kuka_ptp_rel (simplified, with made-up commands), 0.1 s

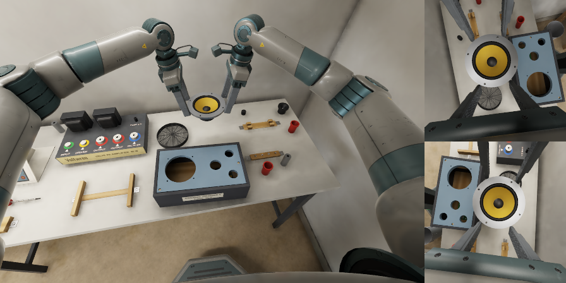R joints 74 28 -64 85 -100 97 -36, 686 -126 251, 0 20 -98, 100 -2 0, 79. L joints 84 19 -82 79 -91 85 -32, 689 27 250, -1 -20 -98, -100 2 0, 79. Torso joints 805. Base. Camera 133 -9 723, 61 -7 -79, -11 -99 0

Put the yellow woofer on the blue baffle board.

R: PTP_REL {A1 0.00, A2 -0.05, A3 -0.01, A4 -0.18, A5 0.00, A6 -0.02, A7 -0.12}
R: GRIP(77.8)
L: PTP_REL {A1 -0.02, A2 -0.07, A3 -0.01, A4 -0.19, A5 0.02, A6 0.00, A7 -0.12}
L: GRIP(77.9)
SET_base({forward -25.6, left 5.7, turn_left 0.07})
